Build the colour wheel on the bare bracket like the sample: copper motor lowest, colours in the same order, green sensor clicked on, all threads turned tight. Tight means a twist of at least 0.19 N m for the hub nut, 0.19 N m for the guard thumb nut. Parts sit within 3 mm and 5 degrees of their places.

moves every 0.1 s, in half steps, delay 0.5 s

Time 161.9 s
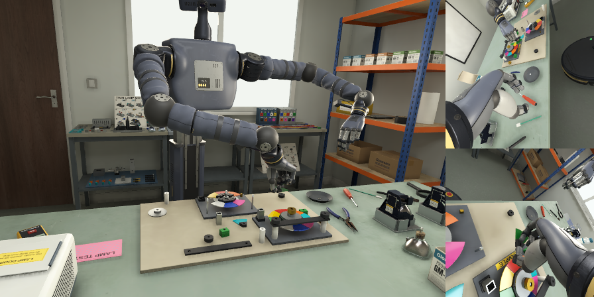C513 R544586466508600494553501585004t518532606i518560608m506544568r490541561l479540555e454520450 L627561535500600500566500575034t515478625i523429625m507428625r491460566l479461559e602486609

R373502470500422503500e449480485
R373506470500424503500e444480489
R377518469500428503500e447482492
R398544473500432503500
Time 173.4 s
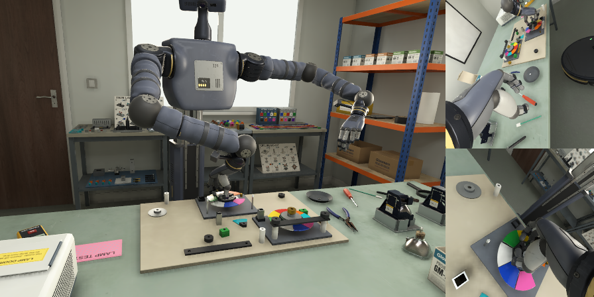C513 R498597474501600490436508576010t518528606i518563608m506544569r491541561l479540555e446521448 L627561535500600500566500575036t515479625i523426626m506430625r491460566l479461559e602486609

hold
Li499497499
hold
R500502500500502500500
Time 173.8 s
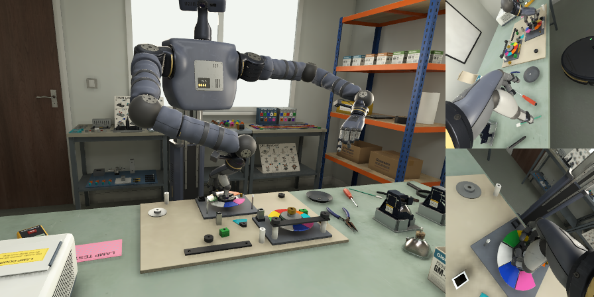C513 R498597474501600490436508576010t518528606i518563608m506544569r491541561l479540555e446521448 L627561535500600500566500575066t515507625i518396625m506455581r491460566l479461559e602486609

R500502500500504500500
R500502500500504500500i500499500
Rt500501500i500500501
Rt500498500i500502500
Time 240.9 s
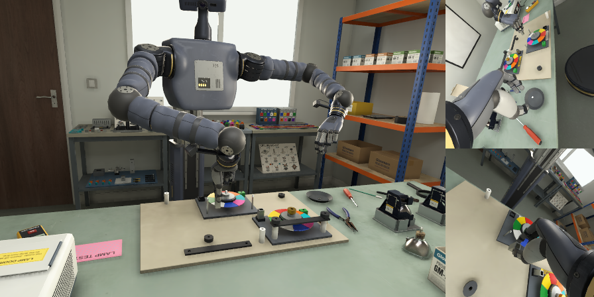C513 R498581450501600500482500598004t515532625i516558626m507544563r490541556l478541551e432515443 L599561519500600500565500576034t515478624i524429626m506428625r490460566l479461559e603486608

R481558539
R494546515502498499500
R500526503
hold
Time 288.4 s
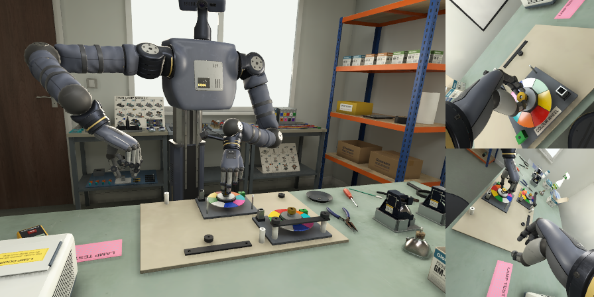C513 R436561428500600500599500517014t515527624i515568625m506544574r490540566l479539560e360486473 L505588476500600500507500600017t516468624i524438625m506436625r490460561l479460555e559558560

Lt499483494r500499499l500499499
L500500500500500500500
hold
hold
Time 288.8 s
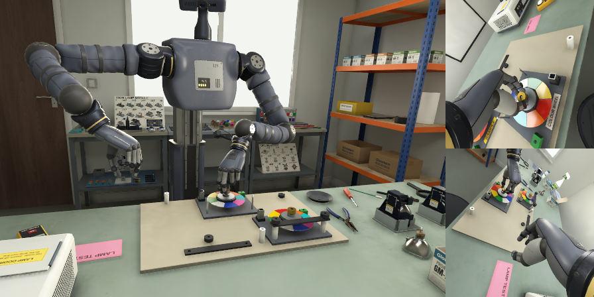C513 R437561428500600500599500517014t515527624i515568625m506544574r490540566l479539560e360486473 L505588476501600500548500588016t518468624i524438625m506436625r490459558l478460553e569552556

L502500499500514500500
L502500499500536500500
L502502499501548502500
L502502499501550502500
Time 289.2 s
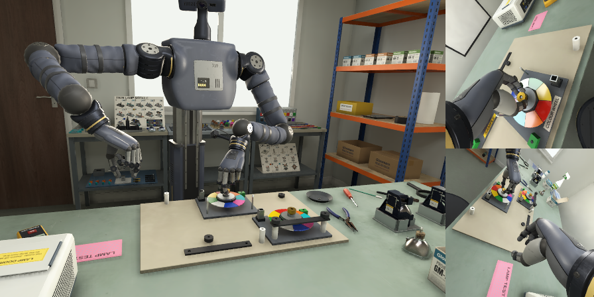C513 R436561429500600500599500517014t515527624i515568625m506544574r490540566l479539560e360486473 L505588476500600500536500593016t516468624i524438625m506436625r490458556l478459551e566554558

L502500499500536500500
L502500499500516500500
hold
hold
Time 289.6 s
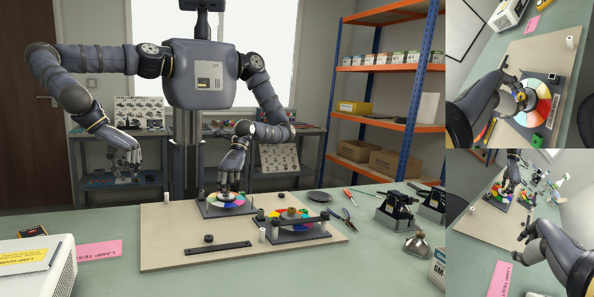C513 R436561429500600500599500517014t515527624i515568625m506544574r490540566l479539560e360486473 L505589476500600500551500586016t517468624i524438625m506436625r490458556l478459551e571550555

L502500499500522500500t498483494r500499499
L500500500500542500500
L502502499500550500500
L502500499500548500500
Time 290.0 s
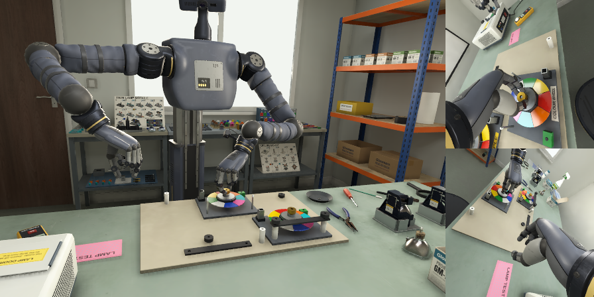C513 R436561428500600500599500517014t515527624i515568625m506544574r490540566l479539560e360486473 L505589476500600500568500573016t517468624i524438625m506436625r490458556l478459551e575547552

L502500499500532500500
hold
hold
hold
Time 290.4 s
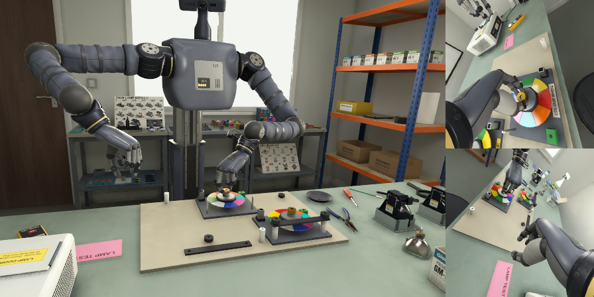C513 R436561429500600500599500517014t515527624i515568625m506544574r490540566l479539560e360486473 L505589476500600500581500558016t517468624i524438625m506436625r490457556l478459551e578543547

L500500500500526500500
L500500500500552500500
L500500497501560502500
L500500497501562502500
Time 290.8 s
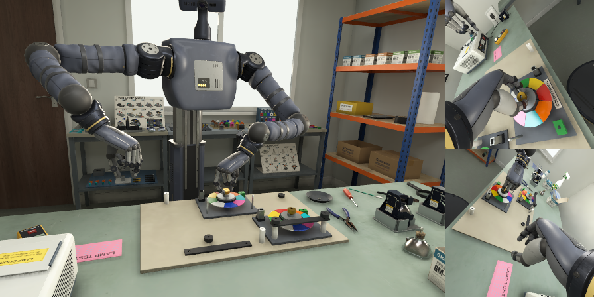C513 R436561429500600500599500517014t515527624i515568625m506544574r490540566l479539560e360486473 L505589476500600500591500542016t517468624i524438625m506436625r490457556l478459551e579541544

L500500500500562500500
L499500498500562500500
L499500498500562500500
L499500498500558500500
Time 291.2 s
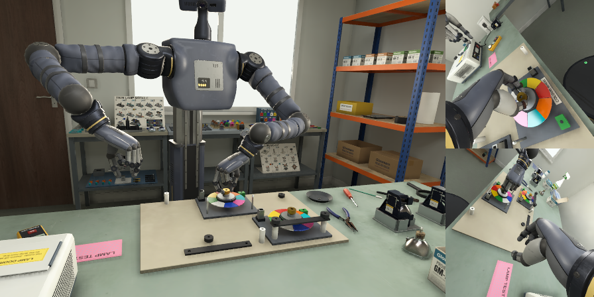C513 R437561428500600500599500517014t515527624i515568625m506544574r490540566l479539560e360486473 L506589476500600500598500519016t516468624i524438625m506436625r490457556l478459551e578538538

L499500498500544500500
L500500500502530499500
L500500500502522499500t498484495
L500500500500520500500
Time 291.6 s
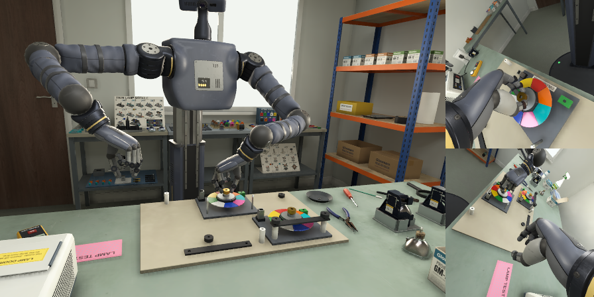C513 R437561428500600500599500517014t515527624i515568625m506544574r490540566l479539560e360486473 L506589476500600500596500473016t516468624i524438625m506436625r490457556l478459551e573534528

L500500500499520498500
L499500498499520498500
L499500498500512500500
hold
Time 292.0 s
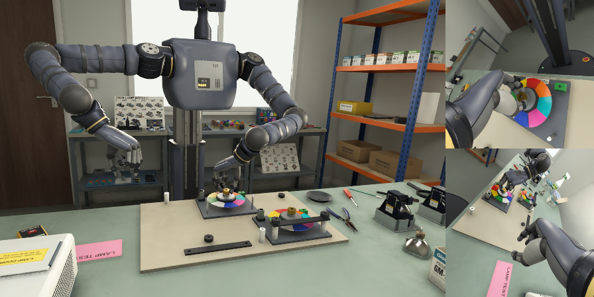C513 R436561428500600500599500517014t515527624i515568625m506544574r490540566l479539560e360486473 L506589475500600500585501447016t516468624i524438625m506436625r490457556l478459551e569533523

hold
L500500500500522500500
L500500500500544500500
L499500498500550500500
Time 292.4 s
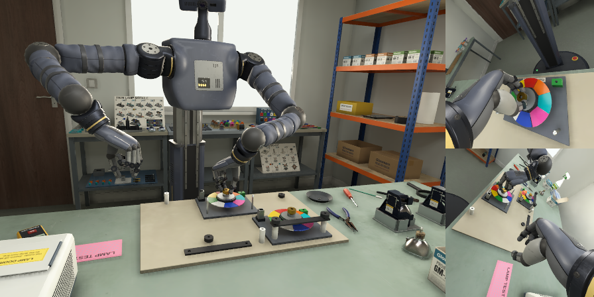C513 R436561428500600500599500517014t515527624i515568625m506544574r490540566l479539560e360486473 L506589475500600500576500435016t516468624i524438625m506436625r490457556l478459551e566531519

L499500498500546500500
L500500500500530500500
hold
hold
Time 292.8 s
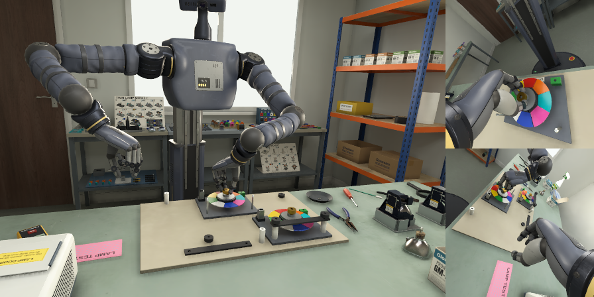C513 R437561429500600500599500517014t515527624i515568625m506544574r490540566l479539560e360486473 L506589475499600500567500426016t516468624i524438625m506436625r490457556l478459551e563530516

Lt498488496i499505498m501507497
Lt499496499i500502500m500502499
Lt500501500i500499500m500499500
Lt500502500i500498500m499498500
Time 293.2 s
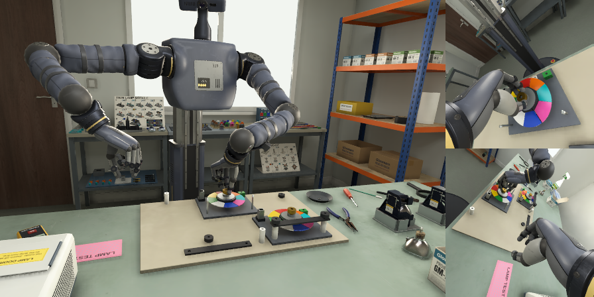C513 R436561428500600500599500517014t515527624i515568625m506544574r490540566l479539560e360486473 L506589475499600500545501410016t516468624i524438625m506436625r490457556l478459551e559528512

L500500500t500503500i500497500m500497500
Li500497500m500497500
Lt500502500i500498500m500498500
Lt500502500r500501502l500501503
L500500500500492500500t499502500i500499500m500501500r500502506
L500500500499450498500m501501500r500501505l501502506e532510526
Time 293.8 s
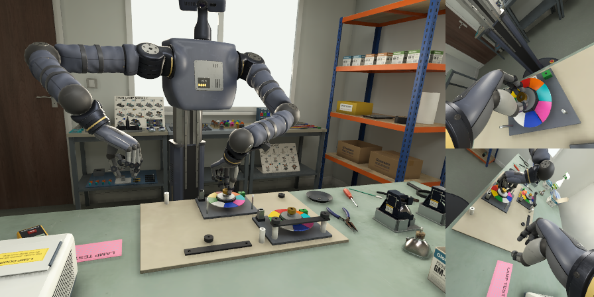C513 R436561428500600500599500517014t515527624i515568625m506544574r490540566l479539560e360486473 L506589475499600500545500411020t516470624i524436625m505434625r490457556l478459551e559528512

L500500503499406498500r500501503
L502500503500384500500r500502504l500500503
L502500503501380502500l500500502
L500500503498382501500l500500502e561530592
L498500504498384501500r500500502
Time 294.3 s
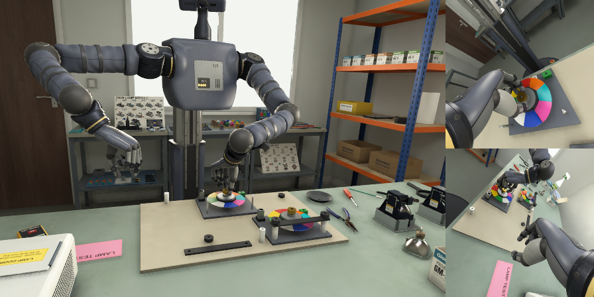C513 R436561428500600500599500517014t515527624i515568625m506544574r490540566l479539560e360486473 L506589475500600500547500412025t516473624i524433625m505432625r490458558l478459553e559528513

L497498502498388501500e514548596
L498498501500390500500r500499501
L500500503500388500500r500499501e466562582
L500500500497386500500
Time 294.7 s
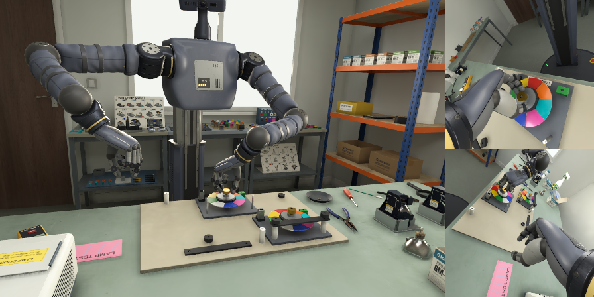C513 R437561429500600500599500517014t515527624i515568625m506544574r490540566l479539560e360486473 L506589475501600501598499481026t515474624i524433625m506433625r490461564l478460558e575536533

L497500500497384500500t500496500i500503500m500505500
L499498498499382498500
L500498500499410498500t500496500i500504500m500505500
L500498500499458498500t500496500i500504500m500500499
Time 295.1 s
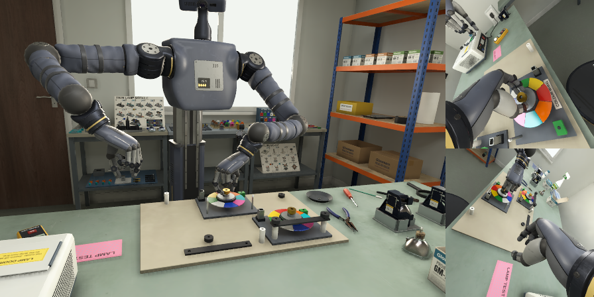C513 R437561428500600500599500517014t515527624i515568625m506544574r490540566l479539560e360486473 L505589476501600501580499560026t515474624i524433625m506433625r490460565l478461559e575547551

Lt500501500i499499500m500501499
Lt501493498i499502499m500505498r500500499
Lt501487496i499504499m499508498r500500497l501500497
Lt501489497i499505499m500506499
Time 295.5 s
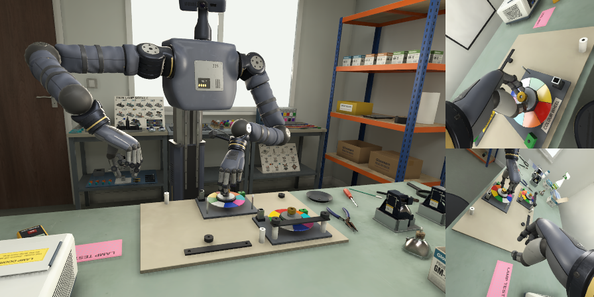C513 R437561429500600500599500517014t515527624i515568625m506544574r490540566l479539560e360486473 L505589476499600500517500599022t515471624i524435625m507435626r490460566l478461559e560558560

Lt501489497i499506499r500500497
L500500500500516500500t501488497m500505498r500500497l501500498
L501500502500544500500t501487496i499506498m500506497l500500498
L500500503500550500500i499506498m500506498r500500497l500500498
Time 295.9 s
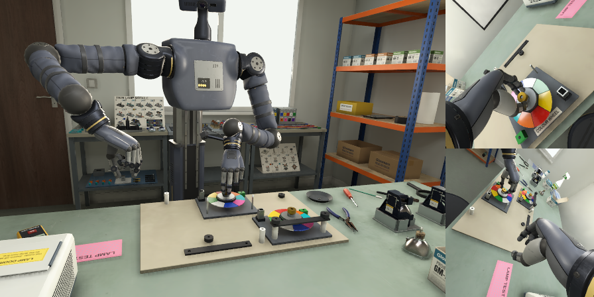C513 R437561428500600500599500517014t515527624i515568625m506544574r490540566l479539560e360486473 L505589476500600500499500600019t515470624i524435625m507436625r490460565l478461559e554561562

L500500500500500500500t499487496i499507498m500506498r500500497l500500498
Ll500499498
Lr499499497l500499498
Ll500499498
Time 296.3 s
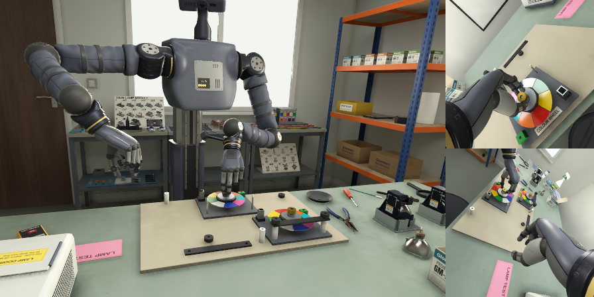C513 R436561428500600500599500517014t515527624i515568625m506544574r490540566l479539560e360486473 L505589476500600500508500600018t516469624i524436625m506437625r491460562l479461556e558559561

hold
hold
L500500500500514500500r500498499l500499499
L500500500500534500500
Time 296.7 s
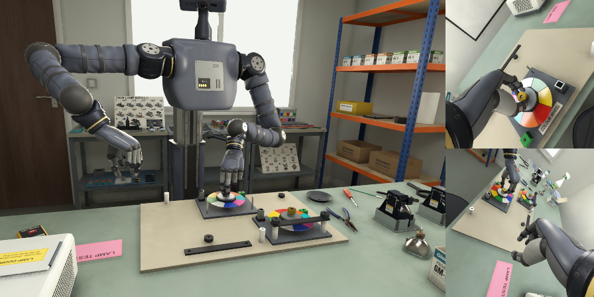C513 R436561429500600500599500517014t515527624i515568625m506544574r490540566l479539560e360486473 L505589476500600500514500599017t516469624i524436625m506437625r491460559l479460553e558559561

L500500500501546502500
L500500500501550502500t499485495i499508497m500507497
L500500500500538500500t499483494m500508497
L498500501500518500500m500507497
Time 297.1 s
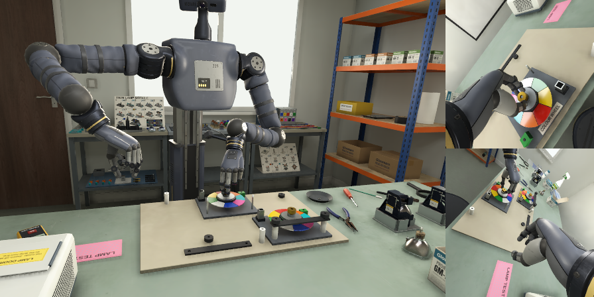C513 R437561428500600500599500517014t515527624i515568625m506544574r490540566l479539560e360486473 L505589476500600500514500599017t515469624i524436625m506437625r490459557l478459552e558559561

Lt497483495i498508498
hold
hold
L498500501500514500500
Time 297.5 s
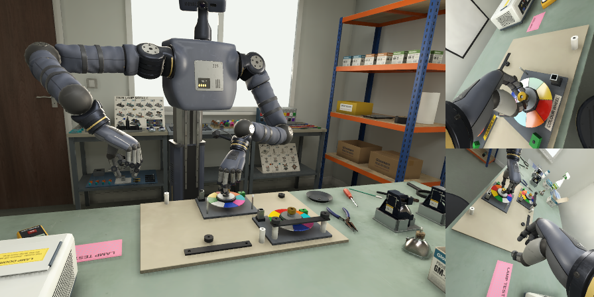C513 R437561428500600500599500517014t515527624i515568625m506544574r490540566l479539560e360486473 L506589476500600500546500589017t517469624i524437625m506438625r490457556l478458551e568553557

L498500501500534500500
L500500500500548500500
L498500501501552502500
L498500501501538502500t496484494
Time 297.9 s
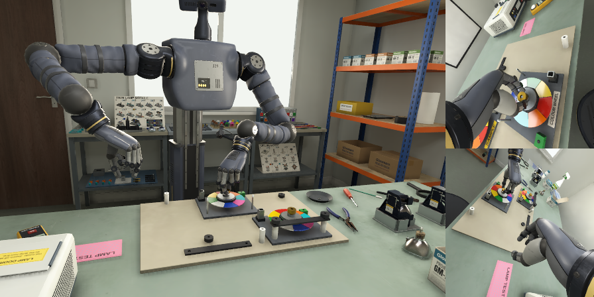C513 R437561428500600500599500517014t515527624i515568625m506544574r490540566l479539560e360486473 L506589476500600500550500587016t517469624i524437625m506438625r490457556l478458551e569553557

hold
L500500503500504500500
hold
Lt494484495i499509497m501507498
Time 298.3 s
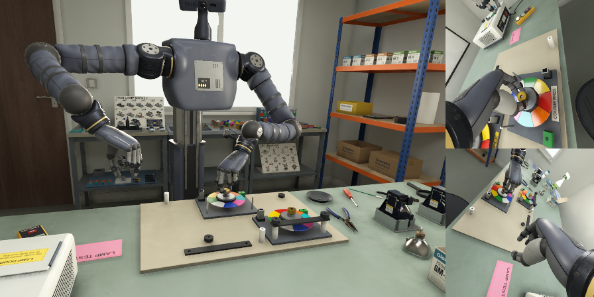C513 R437561428500600500599500517014t515527624i515568625m506544574r490540566l479539560e360486473 L506589476500600500570500571016t517469624i524436625m506438625r490457556l478458551e573549553

L498500501500514500500
L500500503500536500500
L500500503500548500500
L501500502500550500500
L502500499500538500500
